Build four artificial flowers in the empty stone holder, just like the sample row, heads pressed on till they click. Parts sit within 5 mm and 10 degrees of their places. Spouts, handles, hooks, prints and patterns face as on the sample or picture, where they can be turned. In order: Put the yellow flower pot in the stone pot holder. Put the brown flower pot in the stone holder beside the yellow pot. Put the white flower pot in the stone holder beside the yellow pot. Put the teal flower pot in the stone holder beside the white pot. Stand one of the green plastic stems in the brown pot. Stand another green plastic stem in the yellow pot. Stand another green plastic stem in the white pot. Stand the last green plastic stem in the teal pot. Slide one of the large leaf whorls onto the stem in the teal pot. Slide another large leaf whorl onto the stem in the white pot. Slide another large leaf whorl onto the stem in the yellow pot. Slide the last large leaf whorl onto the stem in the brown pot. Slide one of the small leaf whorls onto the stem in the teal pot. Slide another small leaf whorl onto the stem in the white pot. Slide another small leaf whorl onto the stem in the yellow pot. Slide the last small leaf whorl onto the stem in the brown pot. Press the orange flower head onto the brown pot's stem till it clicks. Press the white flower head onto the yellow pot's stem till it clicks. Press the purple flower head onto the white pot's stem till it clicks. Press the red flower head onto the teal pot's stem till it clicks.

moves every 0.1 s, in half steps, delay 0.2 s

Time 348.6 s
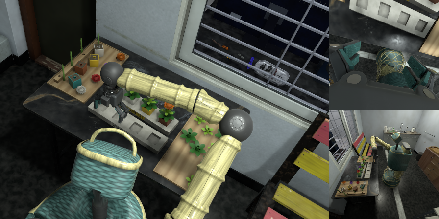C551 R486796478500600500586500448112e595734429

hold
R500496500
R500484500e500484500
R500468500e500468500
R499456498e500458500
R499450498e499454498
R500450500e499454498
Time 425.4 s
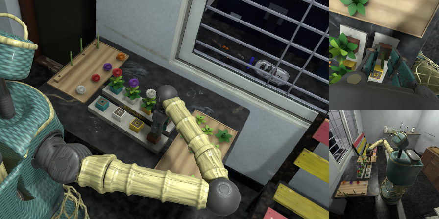C551 R540825484500600500447500415030e583755372

R495418503
R484416514
R469426528e500454542
R447450548e501442570
R431476565
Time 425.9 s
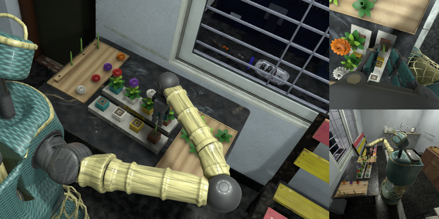C551 R538806486500600501447501415030e582749373

R423494573
R423502573
R423506571
R423506571
R422506574e478464609
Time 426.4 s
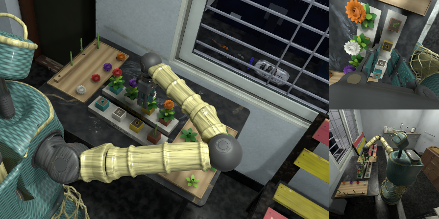C551 R520801504501600500447500415030e581731399

R422504574
R423506573
R423506571
R423506571
R423504573
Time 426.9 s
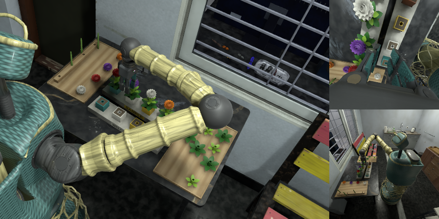C551 R499803524501600499447500415030e573719430

R423506573
R423506573
R423506571e450500591
R423506571e448504588
R425506572e442502584
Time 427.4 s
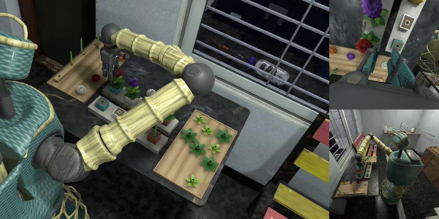C551 R478804544501600499447500415030e559713458

R423504573501500502500e438500579
R423504573e436502576
R425506572e435508574
R424510570
R424512570
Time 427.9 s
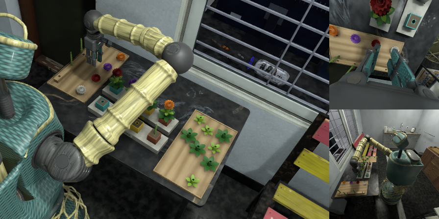C551 R457805564500600499447499415030e542714482

R427522571
R429532570
R434540563
R442542555
R458534542
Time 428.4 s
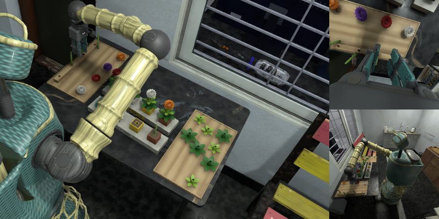C551 R437811583500600499447499415030e522719502

R473524528
R489512514
hold
hold
hold
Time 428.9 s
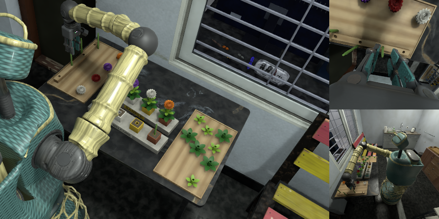C551 R428817591500600500447500415030e511725512

hold
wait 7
R500512500
R500522500
R501528502
R499530503
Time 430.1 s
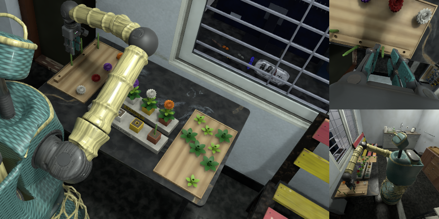C551 R429818591500600500447500415030e512726512

R498532501
R500532500
R502528499
R500524500
R498514501
